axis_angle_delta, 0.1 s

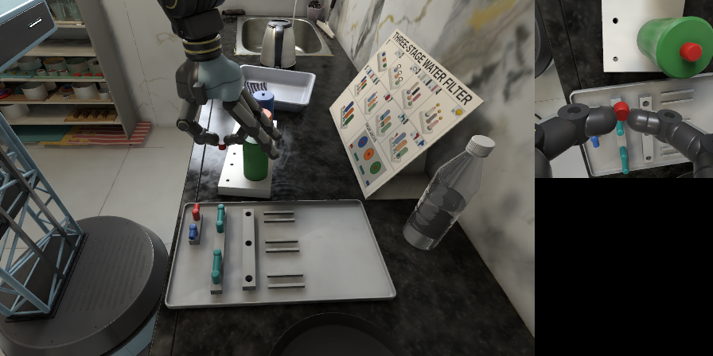R 587 -138 159, 9 -2 -100, 97 -20 9, 8, tips 0 -18 158, 30 107 171, 0 13 160, -30 106 171. Base. Camera 618 -618 516, 9 72 -69, 99 -10 3

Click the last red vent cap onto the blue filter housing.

position: 2.2 4.9 1.2; rotation: 0.00 0.00 1.00 11.5; gripper: 0.0; thumb: 0.0 0.3 -0.1; index: 0.0 0.5 -0.3; middle: 0.0 -0.4 -0.2; ring: 0.0 0.0 0.0
